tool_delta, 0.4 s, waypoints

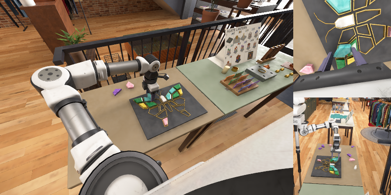R 22 512 449, 0 100 0, 39 0 -92, 59. Base. Camera 575, 0 76 65, 100 0 0

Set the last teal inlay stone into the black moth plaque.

R532522508500501477488 B500500500
